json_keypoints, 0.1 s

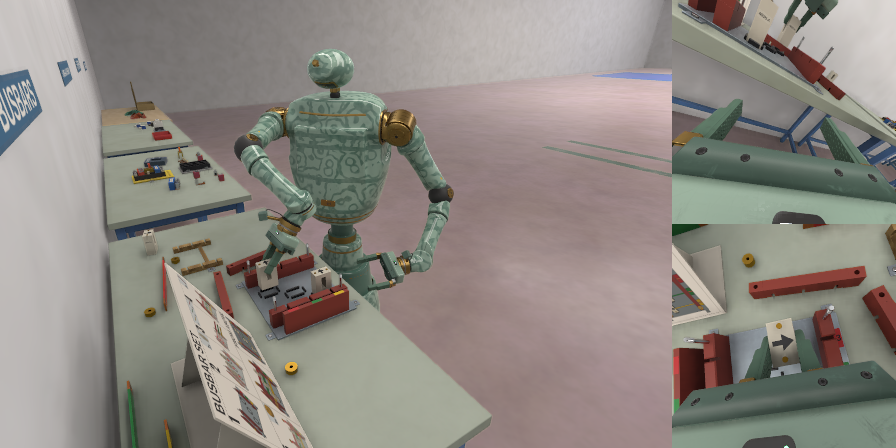R 570 -27 951, 47 -37 -80, -62 -79 0, 31. L 327 206 825, 58 -81 -7, -76 -57 33, 110. Base. Camera 1362 511 1532, -84 -33 -43, -36 93 -2
{"right": {"points": [514.0, 17.2, 1047.3, 586.1, -7.3, 951.2, 554.8, -47.2, 951.2]}, "left": {"points": [257.5, 303.4, 833.9, 278.1, 169.1, 846.6, 376.3, 243.0, 804.1]}, "base": [0.0, 0.0, 0.000]}

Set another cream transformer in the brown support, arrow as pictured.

{"right": {"points": [513.9, 16.8, 1039.8, 582.7, -12.3, 943.7, 557.3, -44.0, 943.8]}, "left": {"points": [257.4, 303.2, 833.9, 277.9, 168.9, 846.8, 376.1, 242.8, 804.3]}}
